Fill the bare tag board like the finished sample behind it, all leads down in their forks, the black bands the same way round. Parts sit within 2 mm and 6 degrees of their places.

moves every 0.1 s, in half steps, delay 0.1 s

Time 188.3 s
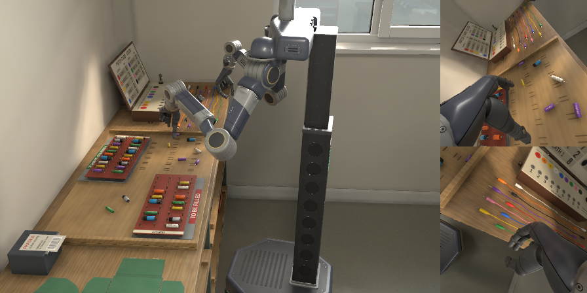C527 R518707814541591489412542523020t515530624i524564625m506564625r490540566l479539559e572697787 L458703698490600498518500402096t515512623i524395624m506394625r490460566l479461559e506678614

L525516492502500488500e508490485
L519512493502498490500e506492487
L513508494501498494500e503494491
L510504496499500496500
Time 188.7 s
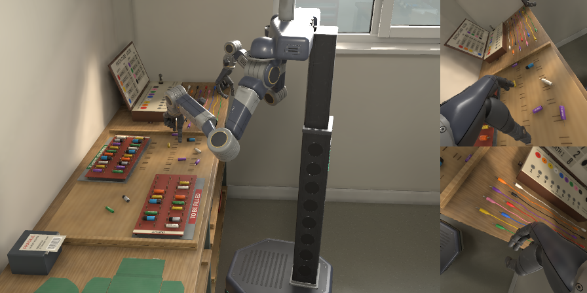C527 R518707814541591489412542523020t515530624i524564625m506564625r490540566l479539559e572697787 L463706696499600500519500402096t515512623i524395624m506394625r490460566l479461559e508676610

hold
hold
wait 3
L504498497
hold
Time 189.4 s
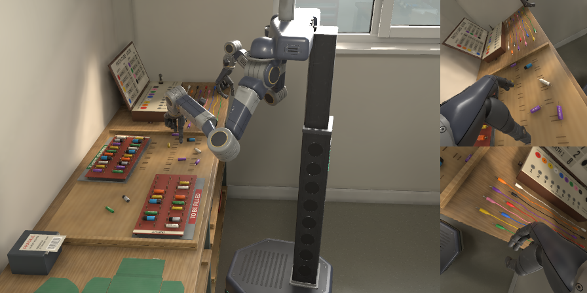C527 R518707814541591489412542523020t515530624i524564625m506564625r490540566l479539559e572697787 L464706696500600500518500402096t515512623i524395624m506394625r490460566l479461559e508676609

hold
hold
L502504500502500500500t500493501i500510501m500508500
L502510500t500488501i500515501m500512500
L502520500t500488501i500514501m500512500
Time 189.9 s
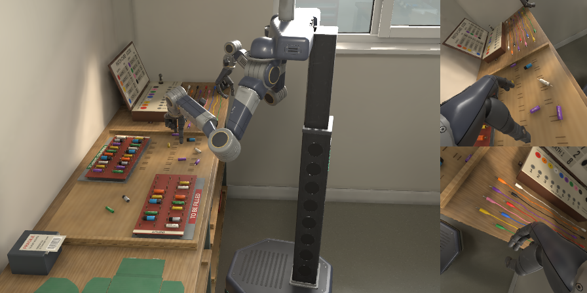C527 R518707814541591489412542523020t515530624i524564625m506564625r490540566l479539559e572697787 L464707696500600500519500402095t515509624i524400625m506398625r490460566l479461559e509676609

L502530500t500487500i500511500m500512500
L502540500t500487500i500511500m500512500
L502546500t500487500i500510500m500512500
L502550500t500487500i500511500m500512500
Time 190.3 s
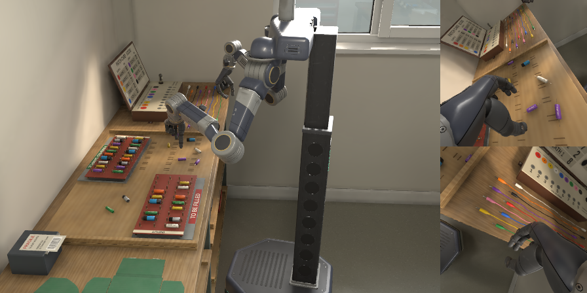C527 R518707814541591489412542523020t515530624i524564625m506564625r490540566l479539559e572697787 L464715696500600500518500402062t515492624i524416626m506413625r490460566l479461559e512679610

L502548500t500489500i500512500m500512500e517512503
L502542498t500490500i500512500m500512500
L502534498t500491500i500506500m500512500
L502524500t500491500i500506500m500505500
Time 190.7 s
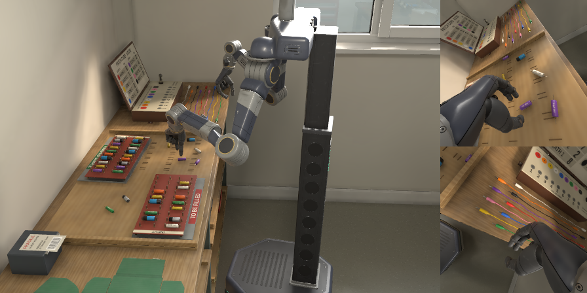C527 R518707814541591489412542523020t515530624i524564625m506564625r490540566l479539559e572697787 L464725696500600500518500402035t515479624i524430626m506428625r490460566l479461559e515682612

L502514500t500497500m500505500
Lt500497500
Lt500498499i500503499m500503499
Lt501492498i499504498m500505498r500500498l500500498
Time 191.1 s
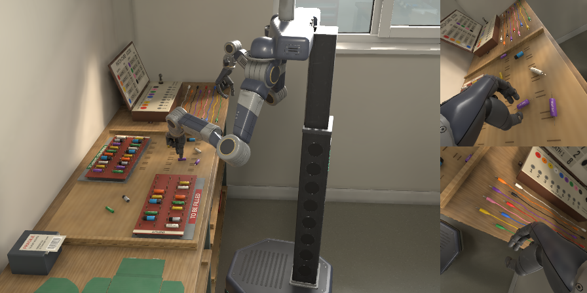C527 R518707814541591489412542523020t515530624i524564625m506564625r490540566l479539559e572697787 L464728696500600500518500402025t515474624i524434626m506434625r490460566l479461559e517683612

Lt500499500i500500499m501500500r501500500l500501500
L502502500i500498501r500500501l500500501
L507510507r500500501
L512518514i500499501
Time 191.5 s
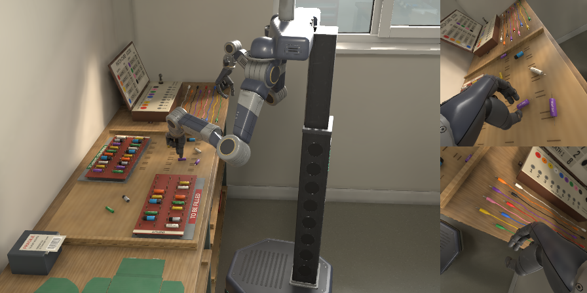C527 R518707814541591489412542523020t515530624i524564625m506564625r490540566l479539559e572697787 L464728696500600500518500402021t515471624i524435625m507435625r490460566l478461560e517684612

L510524511
L505526503
L502522500
L502514498
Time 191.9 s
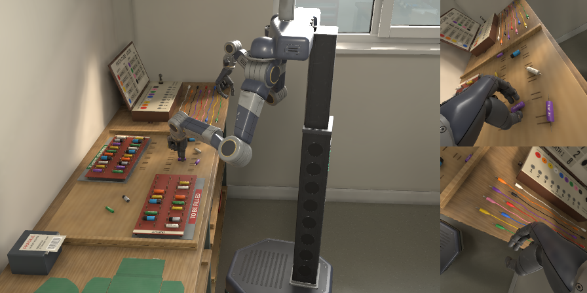C527 R518707814541591489412542523020t515530624i524564625m506564625r490540566l479539559e572697787 L465733699500600500518500402022t515472624i524434626m507435625r490460566l478461560e518685614

L502506498
hold
hold
Lt500496500i500505500m500504500
Lt500495500i500506500m500505500
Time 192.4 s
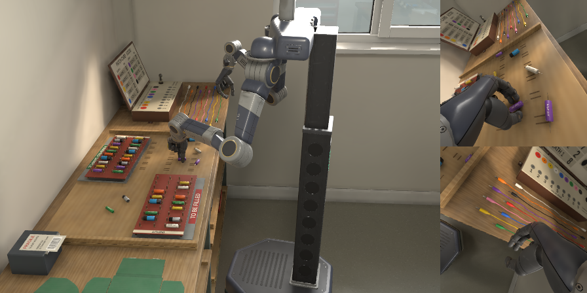C527 R518707814541591489412542523020t515530624i524564625m506564625r490540566l479539559e572697787 L466734698500600501518500402022t515472624i524434626m507435625r490460566l478461560e519686615

Li500507500
Lt500495500i500507499m500505500
Lt500496500
Lt500497499i499506498m499502499l500500499
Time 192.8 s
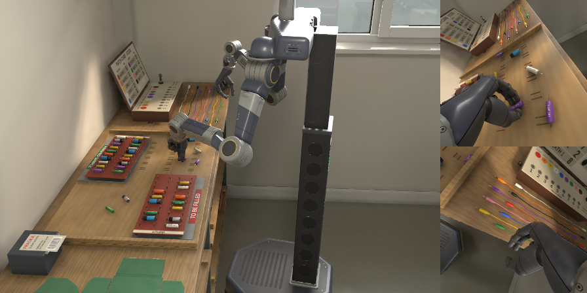C527 R518707815541591489412542523020t515530624i524564625m506564625r490540566l479539559e572697787 L465734699500600501519501402012t515467624i524438626m507441625r490460566l478461560e519686615

Lt500495498i499506498m499502498r500500497l501500497
Lm499503498
L502502498m500504499r500500497
L501496496t501495499r500500497l500500498
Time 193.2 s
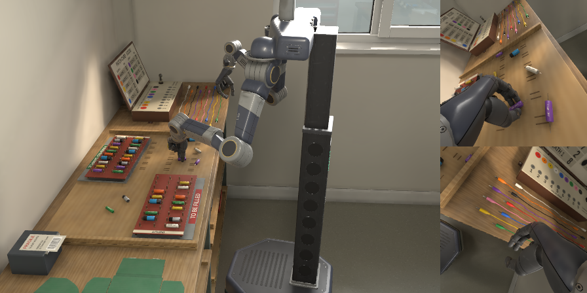C527 R518707814541591489412542523020t515530624i524564625m506564625r490540566l479539559e572697787 L466734699500600501518501402009t515465624i524441625m506441625r490460564l479461557e519686615

L501488496
L502474498i500503500r500500497l500500498
L502460498
L503448491m500502499r500499498l500499498
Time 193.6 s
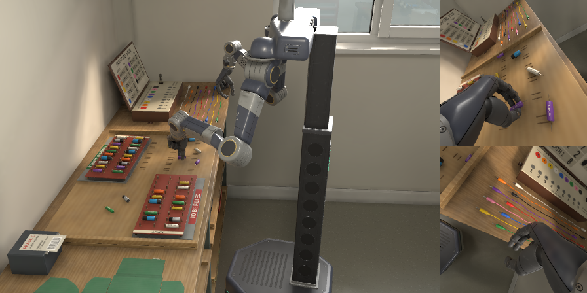C527 R518707814541591489412542523020t515530624i524564625m506564625r490540566l479539559e572697787 L466731698500600500518500402009t515466624i524442626m506442625r490460561l479461555e518685614

L505442481500504500500e488478478
L506446461500508500500e497474468
L509456440500510500500e513476464
L512470421500512500500e532480461
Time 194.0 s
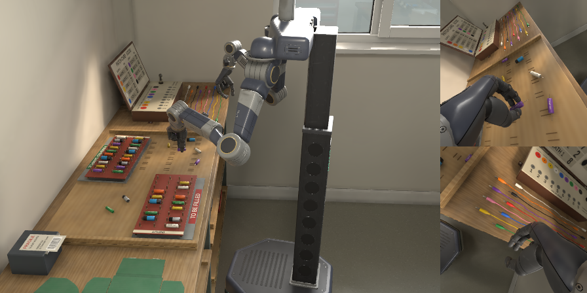C527 R518707814541591489412542523020t515530624i524564625m506564625r490540566l479539559e572697787 L466719692500600500515500401009t515466624i524442626m506442625r490459559l478460554e517681609

L514482407500514500500e546480460
L517492400500514500500e551480464
L517498400500514500500e550482468
L515500401500512498500e544482473
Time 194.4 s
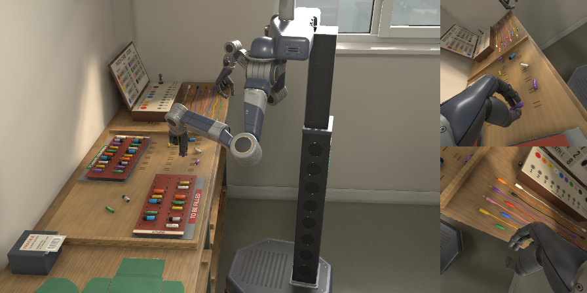C527 R518707814541591489412542523020t515530624i524564625m506564625r490540566l479539559e572696786 L469716672499600501505501400009t515466624i524442626m506442625r490459559l478460554e527677601

L513502403500512498500e539480476
L511506417500512500500
L510512434498512500500
L509524456498510498500
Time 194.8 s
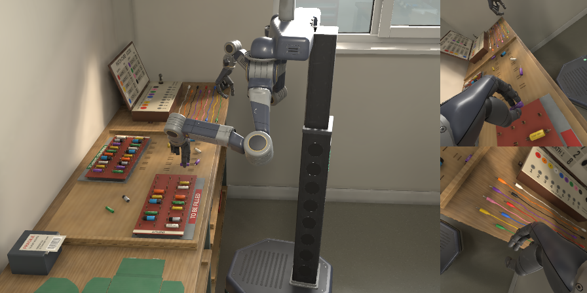C527 R518707814541591489412542523020t515530624i524564625m506564625r490540566l479539559e572697787 L472717652500600501496501400009t515466624i524442626m506442625r490459559l478460554e536673596

L506532475
L502528488500502500500
L501516496
L502506502
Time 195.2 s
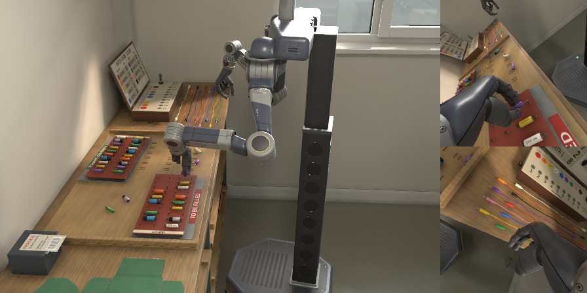C527 R518707814541591489412542523020t515530624i524564625m506564625r490540566l479539559e572697787 L473723647500600501492501400009t515466624i524442626m506442625r490459559l478460554e538674596

hold
hold
hold
L501504504
L501510506
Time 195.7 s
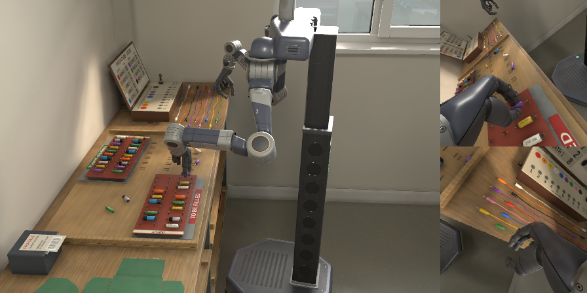C527 R518707814541591489412542523020t515530624i524564625m506564625r490540566l479539559e572697787 L473723647500600501492501400009t515466624i524442626m506442625r490459559l478460554e539674596

L503516506500502500500
L502518502
L502514500
L502510500
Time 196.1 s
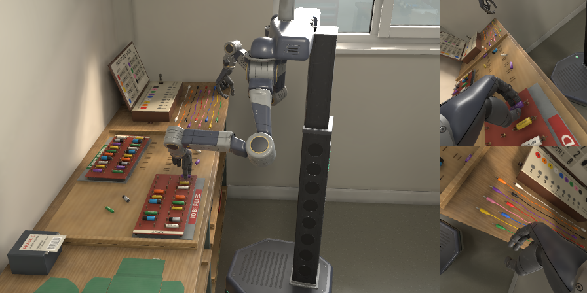C527 R518707814541591489412542523020t515530624i524564625m506564625r490540566l479539559e572697787 L473726648500600501491501400009t515466624i524442626m506442625r490459559l478460554e538675597

L502506500
L500504500
hold
hold
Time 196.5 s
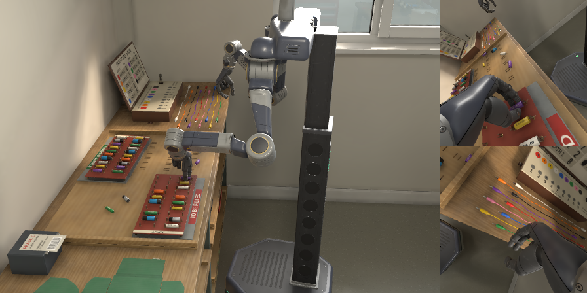C527 R518707814541591489412542523020t515530624i524564625m506564625r490540566l479539559e572697787 L472728648500600501491501400009t515466624i524442626m506442625r490459559l478460554e538676598

hold
Lt500497499i499501499m500501499
Lt501500500i500501500m500501500
Lt500502500i500498500m500498500
Lt500503500i500497500m500497500
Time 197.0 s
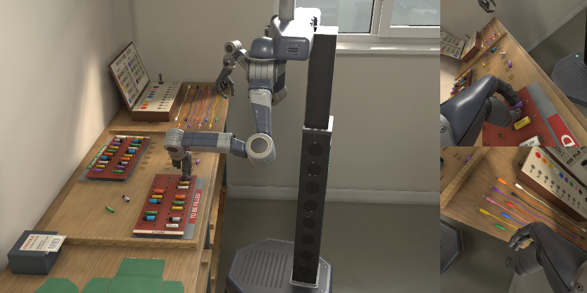C527 R518707814541591489412542523020t515530624i524564625m506564625r490540566l479539559e572697787 L472728648500600501491501400010t515467624i524441626m507441625r490459559l478460554e538676598

Lt500503500i500496500m500496500
Lt500501500i500495500r500500502l500500501
Li500497500l500501503
Li500499499l500501504
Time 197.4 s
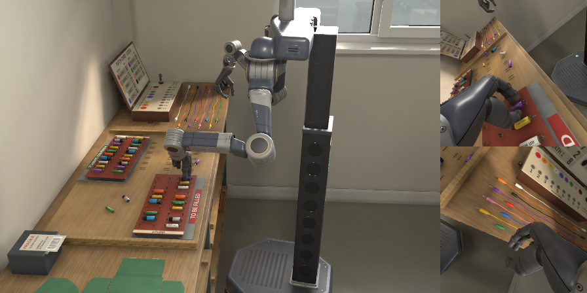C527 R518707814541591489412542523020t515530624i524564625m506564625r490540566l479539559e572697787 L472728648500600501491501400017t515469624i524437626m507438625r490459560l478460554e538676598

L502498500r500500502l501501504
L502496498i500501500r500500502
L502494498
L502490500r500500502l500500501
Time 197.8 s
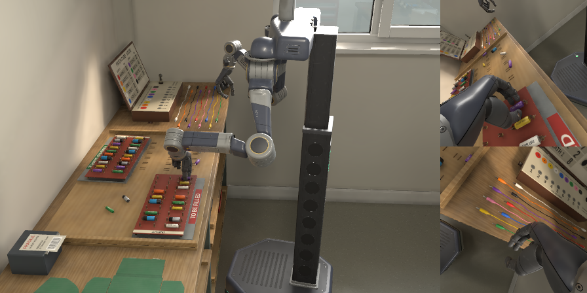C527 R518707814541591489412542523020t515530624i524564625m506564625r490540566l479539559e572697787 L472728648500600501491501400017t515469624i524437625m507437625r490459563l479461558e538676598

L502486500r500500502
L502478500l500500501e498488490
L503470506r500500502
L502464514500498500500
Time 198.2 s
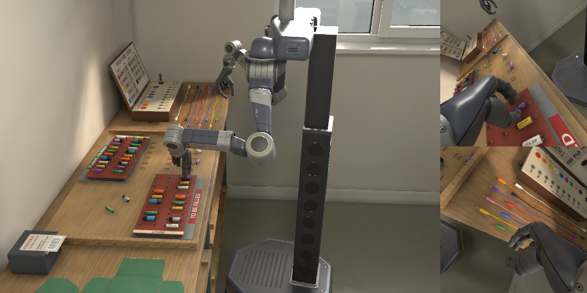C527 R518707814541591489412542523020t515530624i524564625m506564625r490540566l479539559e572697787 L472724648500600501491501400017t515469624i524437626m507437625r490459565l479461559e538675597

L502462528
L503466546500496500500
L503474568500496500500
L501484587500496500500e461508512
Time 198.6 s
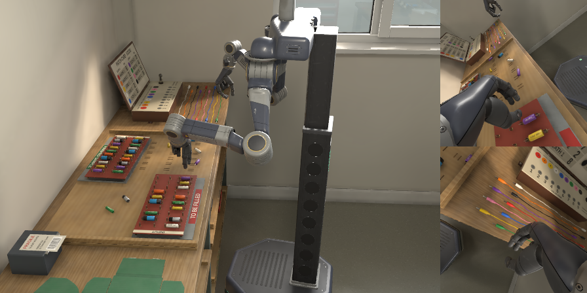C527 R518707814541591489412542523020t515530624i524564625m506564625r490540566l479539559e572697787 L472716656500600500493500400017t515469624i524437626m507437625r490459566l479461560e536674596

L501490597500494500500e454510517
L501496599500494500500e451514526
L502498601500494502500e448516532
L501498599500494502500e445516535
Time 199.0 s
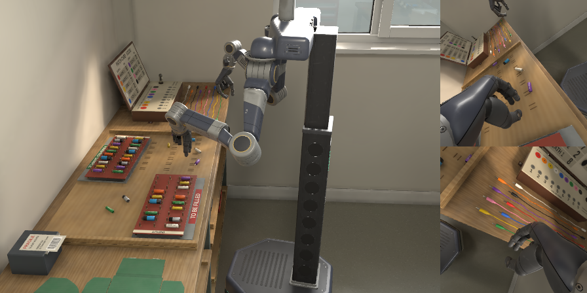C527 R518707814541591489412542523020t515530624i524564625m506564625r490540566l479539559e572696787 L472715677501600500497500400017t515469624i524437626m507437625r490459566l479461560e526676600

L503498599502494502500e444514541
L503498599e440512546
L501500599500496500500e439510552
L501504599500494500500e442508558
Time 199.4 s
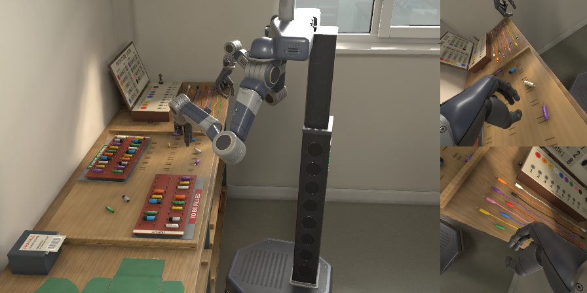C527 R518707814541591489412542523020t515530624i524564625m506564625r490540566l479539559e572697787 L472715699500600500501500400017t515469624i524437626m507437625r490459566l479461560e513679609

L503512599502494502500e449508563
L501520599502494502500e454510566
L501528597500494500500e456508572
L501536597500494500500e463506575
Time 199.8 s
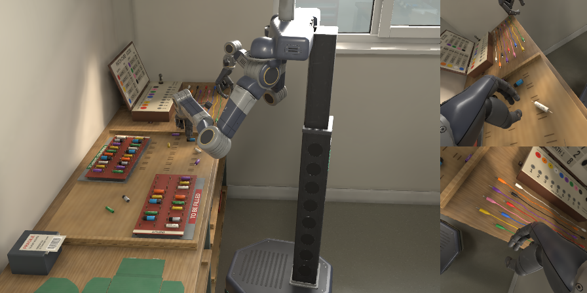C527 R518707814541591489412542523020t515530624i524564625m506564625r490540566l479539559e572697787 L472718722500600500505500400017t515469624i524437626m507437625r490459566l479461560e500680623

L502538589502494502500e471506571
L501532575502494502500
L500524553
L501516530
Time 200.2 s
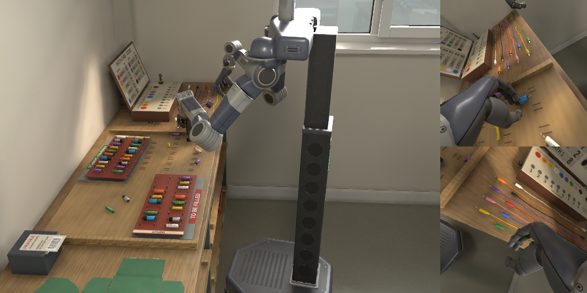C527 R518707815541591489412542523020t515530624i524564625m506564625r490540566l479539559e572697787 L472725739501600500509500400017t515469624i524437626m507437625r490459566l479461560e493681638

L500508514500498502500
hold
L500500498
hold
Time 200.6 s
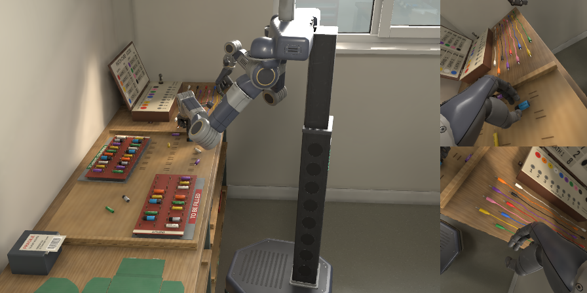C527 R518707815541591489412542523020t515530624i524564625m506564625r490540566l479539559e572697787 L472727744500600500510500400017t515469624i524437626m507437625r490459566l479461560e492681643

hold
hold
L504510501502508500500t500504500i500497500m500496500
L507522505502514500500
L507526503500510500500
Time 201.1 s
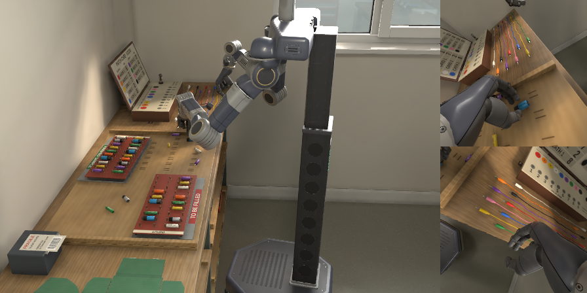C527 R518707814541591489412542523020t515530624i524564625m506564625r490540566l479539559e572697787 L472729744500600501506501400020t515470624i524436626m507436625r490459566l479461560e492682643

L504524499
L502518498
L502512498
hold
